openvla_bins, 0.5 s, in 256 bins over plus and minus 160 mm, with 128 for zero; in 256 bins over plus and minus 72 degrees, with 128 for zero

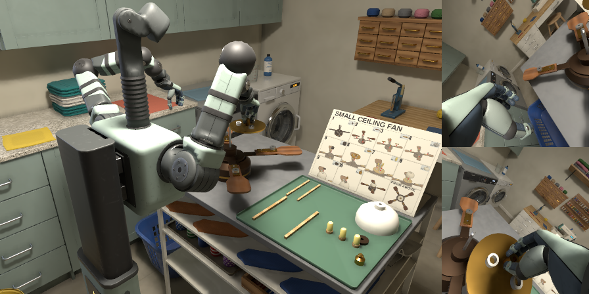R 98 -106 1272, -9 84 54, 63 -37 68, 9, tips 11 26 104, 19 44 104, 3 51 105, -9 36 47. L -194 -179 1423, 2 91 42, -59 35 -73, 48, tips 13 -9 104, 17 -70 106, 4 -70 105, -10 -71 103. Base. Camera 712, -1 -91 -42

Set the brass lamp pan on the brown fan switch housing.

104 116 155 128 129 128 0 128 128 128 128 128 128 128 128 128 128 128 128 128 128 128 128 128 128 152 128 128 128 128 128 128 128 128 128 128 128 128 128 128 128
